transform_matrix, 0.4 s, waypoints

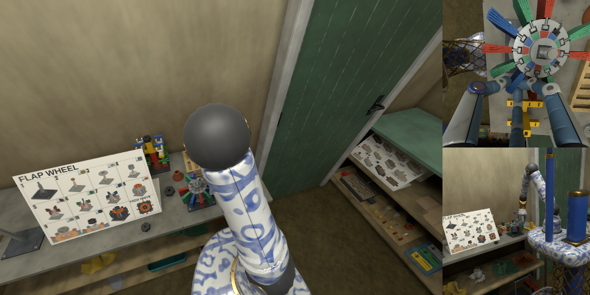R 401 46 95, -2 13 -99, 90 -44 -7, 11, tips 0 -18 147, 9 8 144, -7 8 143. Base. Camera 17 127 748, 67 -21 -72, -30 -96 0
matrix: 0.442 0.897 -0.017 0.401 0.890 -0.436 0.133 0.046 0.112 -0.074 -0.991 0.095; gripper: 0.011; thumb: 0.000 -0.018 0.147; index: 0.009 0.008 0.144; middle: -0.007 0.008 0.143
base: 0.000 0.000 0.000

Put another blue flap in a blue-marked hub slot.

matrix: 0.451 0.892 -0.015 0.399 0.885 -0.445 0.134 0.042 0.113 -0.073 -0.991 0.125; gripper: 0.028; thumb: 0.000 -0.023 0.146; index: 0.018 0.011 0.147; middle: -0.018 0.010 0.147
